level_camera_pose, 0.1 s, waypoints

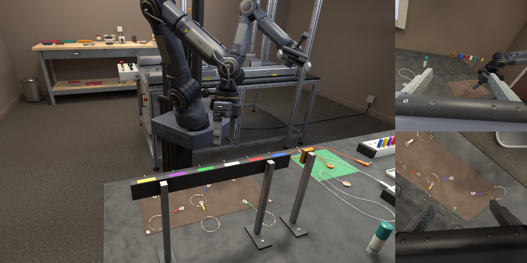R 100 370 678, -2 96 -29, 51 26 82, 110. L 389 169 959, -29 7 -96, -91 -32 25, 110. Camera 525, 1 46 89, 100 -2 0
R525592420498596471551526582110 L597542490471507404409468525110

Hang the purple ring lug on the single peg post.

R527599419486593467507534594110 L597542490471507405409468525110
